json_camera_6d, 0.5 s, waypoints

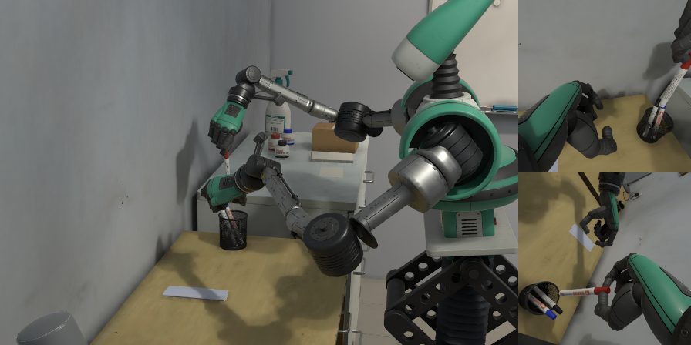R -95 -48 1958, -30 88 36, -21 31 -93, 1, tips 19 34 106, 19 56 108, 7 45 63, -10 43 56, -22 41 51. L -83 76 1837, 5 54 84, 99 7 -10, 18, tips 16 -23 107, 17 -70 107, 6 -43 74, -10 -40 66, -22 -39 60. Camera 753, 1 -96 -27
{"right": {"position": [-0.095, -0.048, 1.958], "rotation": [0.931, 0.351, -0.095, -0.210, 0.308, -0.928], "gripper": 0.001, "thumb": [0.019, 0.034, 0.106], "index": [0.019, 0.056, 0.108], "middle": [0.007, 0.045, 0.063], "ring": [-0.010, 0.043, 0.056], "little": [-0.022, 0.041, 0.051]}, "left": {"position": [-0.083, 0.076, 1.837], "rotation": [0.118, -0.838, 0.534, 0.992, 0.075, -0.102], "gripper": 0.018, "thumb": [0.016, -0.023, 0.107], "index": [0.017, -0.070, 0.107], "middle": [0.006, -0.043, 0.074], "ring": [-0.010, -0.040, 0.066], "little": [-0.022, -0.039, 0.060]}}

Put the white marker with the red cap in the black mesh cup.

{"right": {"position": [-0.100, -0.008, 1.968], "rotation": [0.898, 0.398, -0.189, -0.302, 0.243, -0.922], "gripper": 0.000, "thumb": [0.018, 0.039, 0.103], "index": [0.020, 0.049, 0.104], "middle": [0.007, 0.045, 0.063], "ring": [-0.010, 0.043, 0.055], "little": [-0.021, 0.041, 0.052]}, "left": {"position": [-0.083, 0.075, 1.837], "rotation": [0.118, -0.837, 0.534, 0.992, 0.075, -0.102], "gripper": 0.018, "thumb": [0.016, -0.024, 0.106], "index": [0.017, -0.070, 0.107], "middle": [0.006, -0.043, 0.073], "ring": [-0.010, -0.039, 0.067], "little": [-0.021, -0.039, 0.060]}}
